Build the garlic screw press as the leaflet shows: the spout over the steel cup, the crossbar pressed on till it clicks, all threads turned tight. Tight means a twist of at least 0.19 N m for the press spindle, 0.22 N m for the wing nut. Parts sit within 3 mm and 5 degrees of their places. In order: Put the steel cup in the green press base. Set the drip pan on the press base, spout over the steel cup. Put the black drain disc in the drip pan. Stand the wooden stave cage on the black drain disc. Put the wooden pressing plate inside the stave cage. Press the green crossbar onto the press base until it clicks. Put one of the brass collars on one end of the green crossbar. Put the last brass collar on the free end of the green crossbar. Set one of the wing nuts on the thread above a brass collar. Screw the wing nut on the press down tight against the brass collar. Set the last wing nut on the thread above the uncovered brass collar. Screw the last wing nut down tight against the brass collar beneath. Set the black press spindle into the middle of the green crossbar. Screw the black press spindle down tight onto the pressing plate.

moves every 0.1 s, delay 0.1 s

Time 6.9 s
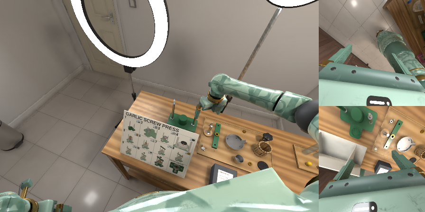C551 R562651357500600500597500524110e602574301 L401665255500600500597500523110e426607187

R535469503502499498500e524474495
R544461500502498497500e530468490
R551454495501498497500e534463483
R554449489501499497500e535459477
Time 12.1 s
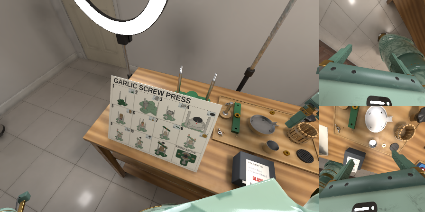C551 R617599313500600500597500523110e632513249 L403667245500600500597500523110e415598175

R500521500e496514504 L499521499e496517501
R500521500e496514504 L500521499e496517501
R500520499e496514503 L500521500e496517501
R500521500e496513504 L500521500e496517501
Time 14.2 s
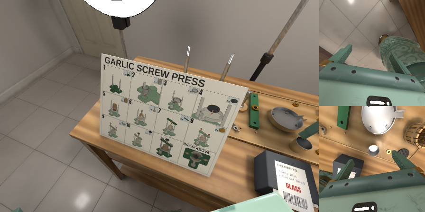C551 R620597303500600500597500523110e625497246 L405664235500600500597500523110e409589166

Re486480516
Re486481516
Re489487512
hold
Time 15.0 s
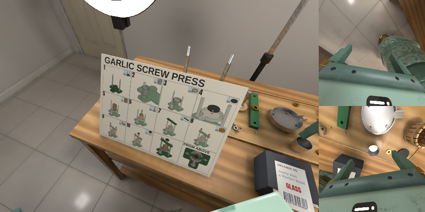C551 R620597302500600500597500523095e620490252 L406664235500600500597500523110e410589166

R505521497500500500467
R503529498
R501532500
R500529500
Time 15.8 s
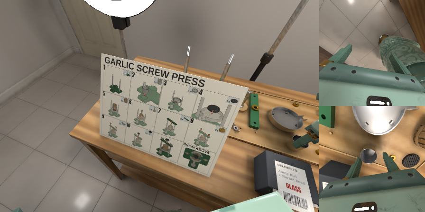C551 R622615301500600500597500523062e625500260 L405664235500600500597500523110e410589166

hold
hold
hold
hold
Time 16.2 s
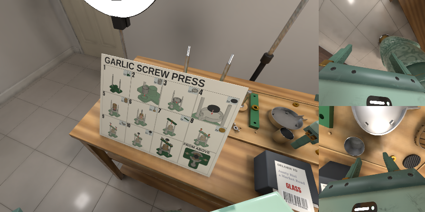C551 R622616301500600500597500523062e625500260 L405664235500600500597500523110e410589166

R500486499
R500472499
R500464499
R499465500
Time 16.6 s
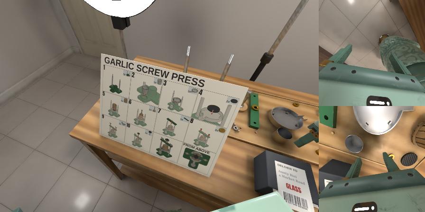C551 R622608301500600500597500523062e622494255 L405664235500600500597500523110e410589166

R500471500
R500479500
R500488500
hold
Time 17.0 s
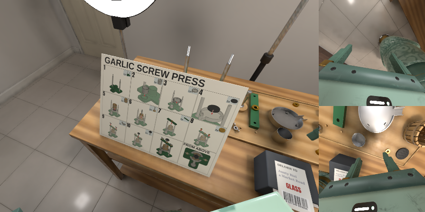C551 R621597301500600500597500523062e620489251 L406664235500600500597500523110e410589166

hold
hold
R492505506500501500500
R484510513500502500500
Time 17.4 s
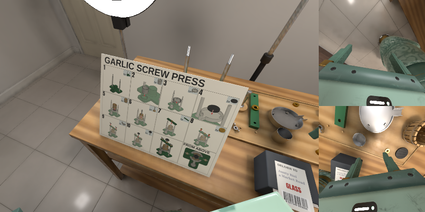C551 R621597302500600500597500523062e620490252 L405664235500600500597500523110e410589166

R479512517500503500500
R479512517500503500500
R483510514
R487508511501501501500
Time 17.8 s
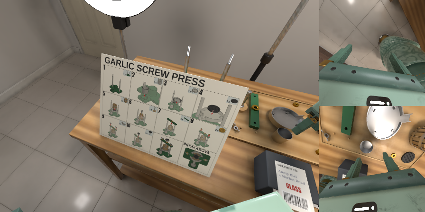C551 R613602308500600499598500519062e620492262 L405664235500600500597500523110e410589166

R493504506501501501500
hold
R499499500500500500500
hold
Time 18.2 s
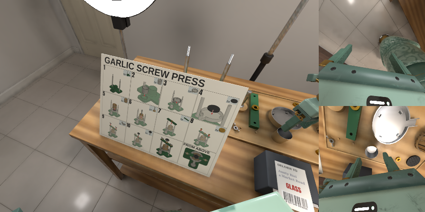C551 R610604310500600500598500518062e620493264 L405664235500600500597500523110e410589166

hold
R500510500
R500519500
R500524500
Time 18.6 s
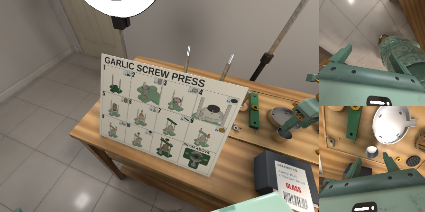C551 R610607311500600500598500518062e621496266 L406664235500600500597500523110e410589166

R500522500
R500518500
R500513500e501507509
R500507500e499502506
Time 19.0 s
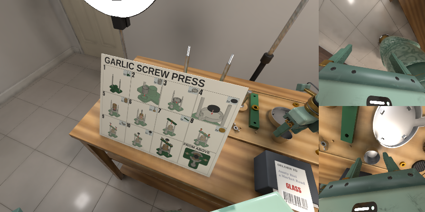C551 R610615311500600500598500518062e622501270 L405664235500600500597500523110e410589166

Re499500502
hold
hold
R500499499500500500460
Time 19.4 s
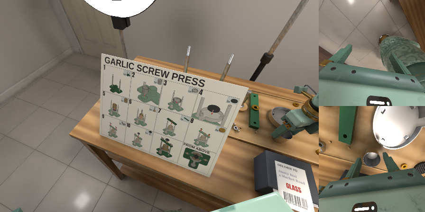C551 R610616311500600500598500518062e622501271 L406664235500600500597500523110e410589166

R500499499500500500460
R500500500500500500460
R500500500500500500490
R500498500500500500490
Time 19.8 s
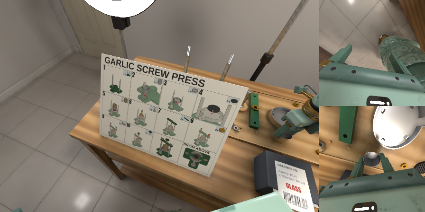C551 R610616311500600500598500518045e622501271 L405664235500600500597500523110e410589166

R498488501500500500490
R494477503500499500500
R485476508500496500500
R474482513500493500500 L500500500
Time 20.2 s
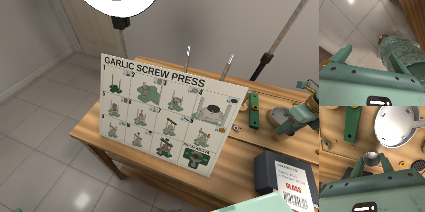C551 R607609312500600500598500520045e620497269 L405664235500600500597500523110e410589166

R464487519500490500500
R456490523500489500500
R453491525500488500500
R453491526500488500500
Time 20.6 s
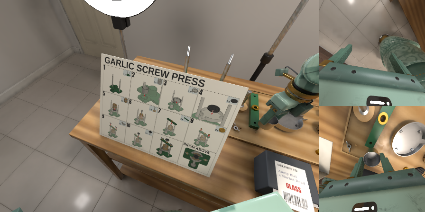C551 R590604322501600500594499535045e615496278 L406664235500600500597500523110e410589166

R454492526500488501500
R453493525500488501500
R452494526501488501500e475505531
R452496526501488501500e478512530
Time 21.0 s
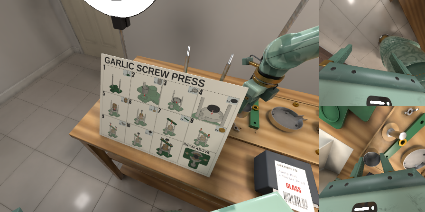C551 R570601332501600500586500551045e604497292 L406664235500600500597500523110e410589166

R452499526500488501500e483520529
R452500526500488501500e482524529
R453500526501488501500e481525527
R456500524501489501500e477522525
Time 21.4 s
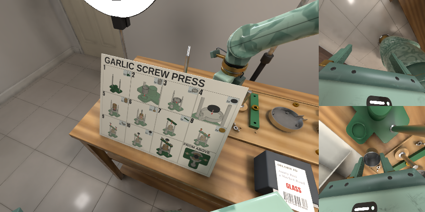C551 R550601343500600499576500565045e596505304 L406664235500600500597500523110e410589166

R464505519501491500500e475516521
R473510515501493500500e480517517
R484515510501495501500e490519512
R494516505e497515507
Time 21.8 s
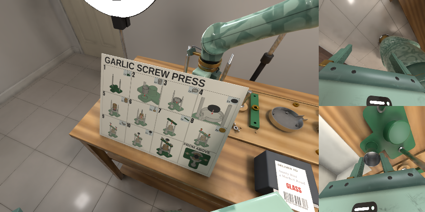C551 R538605349500600500569500573045e588513312 L406664235500600500597500523110e410589166

R499510501e499508503
R500504500
hold
hold
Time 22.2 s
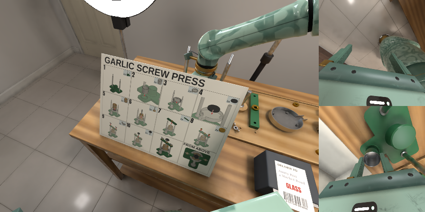C551 R538608350500600500568500573045e587515312 L406664235500600500597500523110e410589166

hold
hold
R501504500
R502509500
R502511500
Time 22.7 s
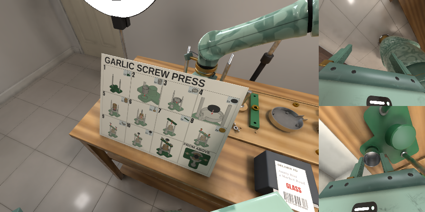C551 R538610350500600500568500573045e587516313 L406664235500600500597500523110e410589166

R501509500
R500508499
R499508499
hold
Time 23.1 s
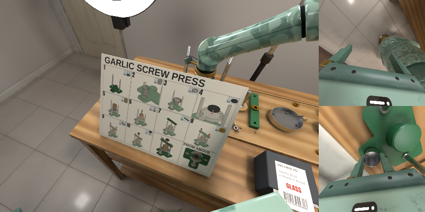C551 R538614350500600500568500573045e586518314 L406664235500600500597500523110e410589166

R500501500
hold
hold
R500501500500500500517
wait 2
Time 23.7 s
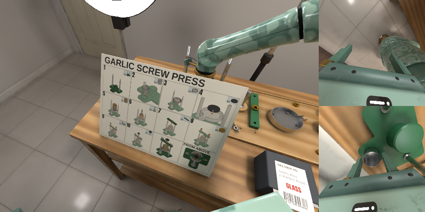C551 R538614350500600500568500573062e586519314 L406664235500600500597500523110e410589166

hold
R501491499
R501477499
R505463499500503500500
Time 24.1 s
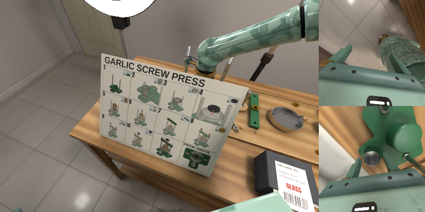C551 R538610350500600500568500573062e587516313 L406664235500600500597500523110e410589166

R511454498500508500500
R520454496500513500500e520477481
R529456494499518500500e526479476
R536466493499522500500e529484474
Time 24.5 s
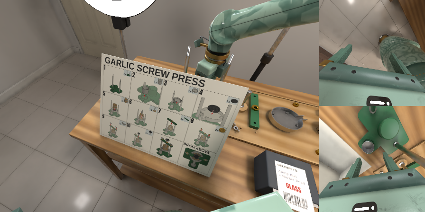C551 R548590348499600500582500557062e595506305 L406664235500600500597500523110e410589166

R541480492499526499500e528490475
R544493492500528499500
R547503491500530500500
R550508491499532500500
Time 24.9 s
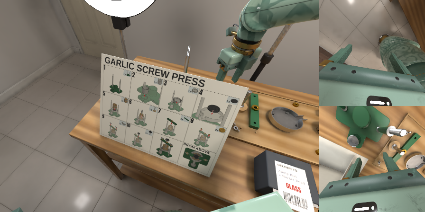C551 R564587345499600501597500525062e608504294 L406664235500600500597500523110e410589166

R551509491499532500500
R551509491500533499500e527512475
R550509491500532499500e526514474
R550509491500532499500e523515475
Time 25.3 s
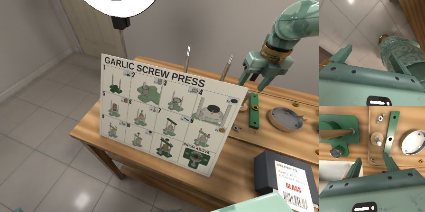C551 R585591342499600500598501478062e619509283 L405664235500600500597500523110e410589166

R551509491500532499500
R551509490500533500500
R550508490500532500500
R551509491499532499500
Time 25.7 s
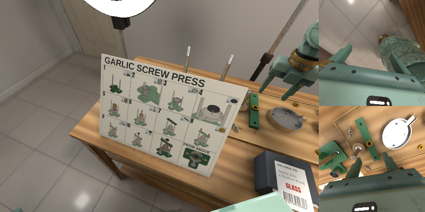C551 R605595338499600501577501436062e628516272 L405664235500600500597500523110e410589166

R551509491499532499500
R551508491500532499500
R551507490500532499500
R547507491500530499500
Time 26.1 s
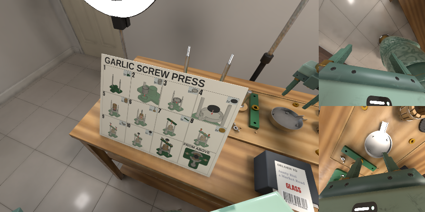C551 R626599334499600500540500408062e630515267 L406664235500600500597500523110e410589166

R541507493500525499500
R533505494500521499500
R525504495500516500500
R516502497500510500500
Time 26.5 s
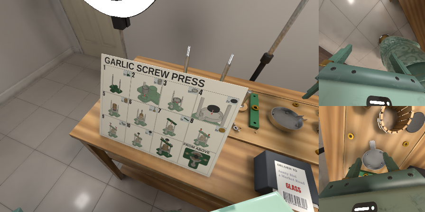C551 R642601331499600500507500400062e630515266 L406664235500600500597500523110e410589166

R507501498
R501500499500501499500
hold
hold
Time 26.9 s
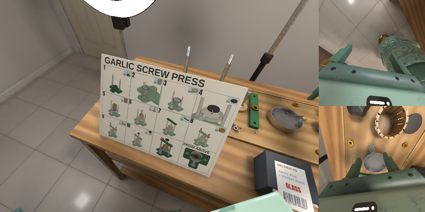C551 R642601331500600500505500400062e630515266 L406664235500600500597500523110e410589166

R500510500500499500474
R500522501
R500531501500499500500
R499533501
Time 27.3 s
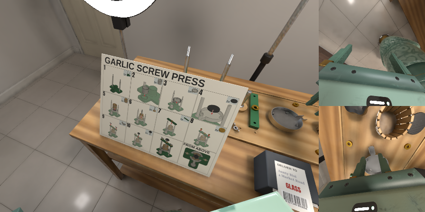C551 R642609331500600500506500400036e631521267 L405664235500600500597500523110e410589166

R500531500
R500525500
R500520500
R500514500
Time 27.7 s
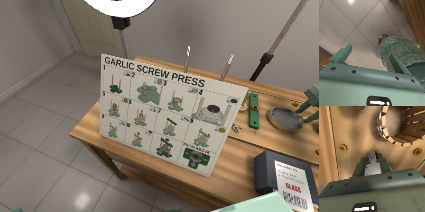C551 R642621331500600500507500400036e632531268 L405664235500600500597500523110e410589166

R500508500
hold
hold
hold
hold
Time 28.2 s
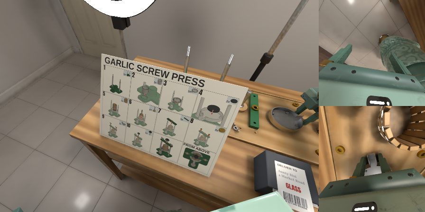C551 R642623331500600500507500400036e632533268 L405664235500600500597500523110e410589166

R500499500500500500464
hold
hold
hold
R499497500
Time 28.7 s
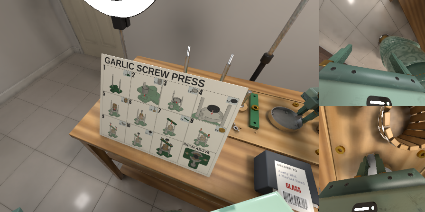C551 R642623331500600500507500400021e632533268 L405664235500600500597500523110e410589166

R497485500500497500500
R494472501500493500500
R486469503500484500500
R479473504500475500500
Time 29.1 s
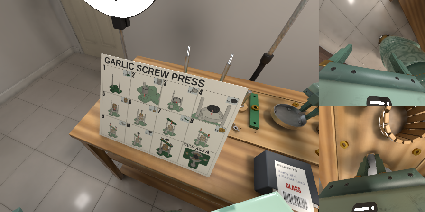C551 R640614332501600500518500402021e632525268 L406664235500600500597500523110e410589166

R475478506500470501500
R473480506499468501500
R473482505499468500500
R473482505500468500500
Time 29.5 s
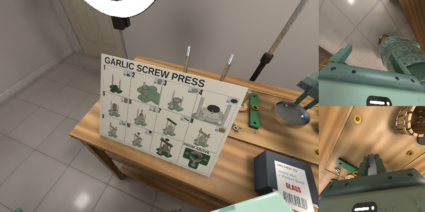C551 R628606334501600500561499420021e631522267 L405664235500600500597500523110e410589166

R473482506500468501500
R473481507500468501500
R472482506499468501500
R473483506499468500500
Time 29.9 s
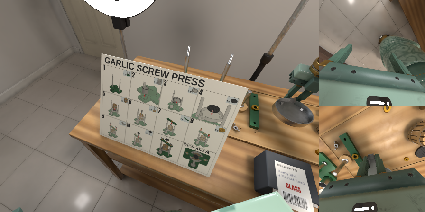C551 R617598337500600500590500457021e631525268 L405664235500600500597500523110e410589166

R473483506500468500500
R473482506500468500500
R472481506500468500500
R471481506499467501500
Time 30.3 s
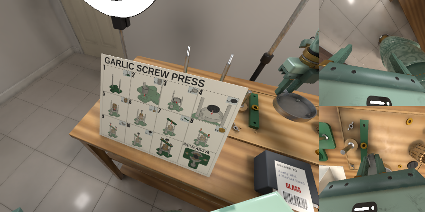C551 R606591340501600500600499504021e629522273 L405664235500600500597500523110e409589166

R472482506499468501500
R473482505500468500500
R473482505500468500500
R473482506499468500500
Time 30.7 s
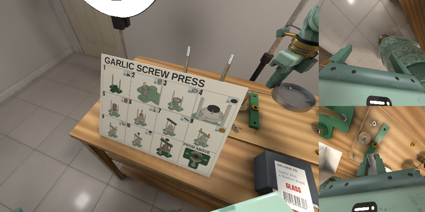C551 R593583343500600500584500555021e625515278 L405664235500600500597500523110e410589166

R473482506499468500500
R474482506500468500500e489491512
R473481506500467500500
R473481506500467500500
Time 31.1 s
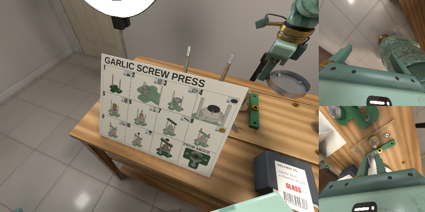C551 R583576345500600500555500584021e619510284 L405664235500600500597500523110e409589166

R473481506500467500500
R473482505500468500500
R473482505500468500500
R473482506500468500500
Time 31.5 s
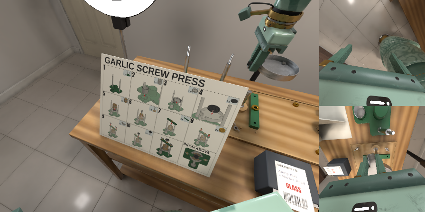C551 R570568348500600500504500600021e613505289 L406664235500600500597500523110e410589166

R473484506500468499500
R473487506500468499500e484497515
R473491506500468500500
R474495506500468500500
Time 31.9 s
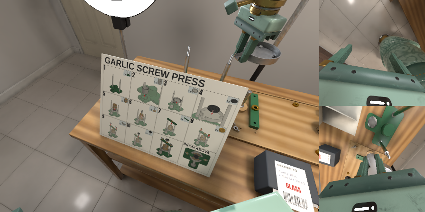C551 R559564351500600500457500591021e606504295 L405664235500600500597500523110e410589166

R473497506500467500500
R473498506500468500500
R474499505501468500500
R475501505501469500500
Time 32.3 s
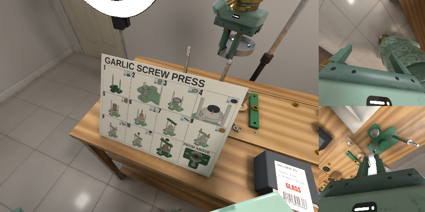C551 R547563354500600500420500560021e599504301 L406664235500600500597500523110e410589166

R477507505501472500500
R481516504500477500500e488513514
R489533503500487500500e496521512
R496547501501495500500e502526510
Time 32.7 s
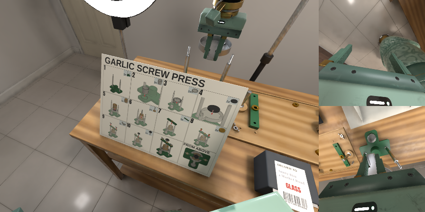C551 R541571355500600499407500537021e594509307 L406664235500600500597500523110e410589166

R500554500501499500500
R501555499
R501551499e497517507
R501544500e495513506
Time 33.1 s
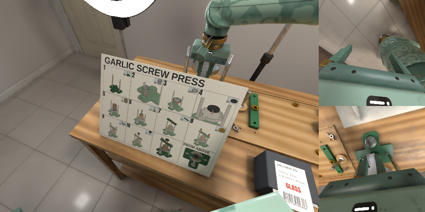C551 R540596355500600499406500535021e593519311 L406664235500600500597500523110e410589166

R501533500e497510504
R501523500e497507503
R501513499e497502502
hold
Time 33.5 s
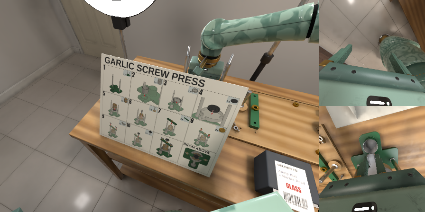C551 R540605355500600499407500536021e592522312 L405664235500600500597500523110e410589166

hold
hold
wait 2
R500498500501500500500
hold
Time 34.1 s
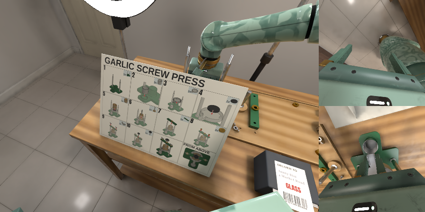C551 R540605355500600500407500536021e592522312 L406664235500600500597500523110e410589166

R501498500
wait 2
R500499499
R500500499
R499503499
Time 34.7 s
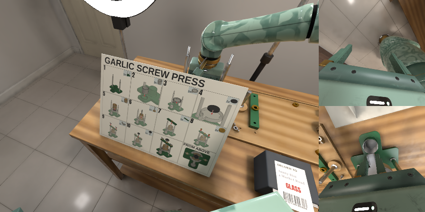C551 R541604355500600500407500536021e592522312 L406664235500600500597500523110e410589166

R499506499
R500507500
R500508500
R500509500
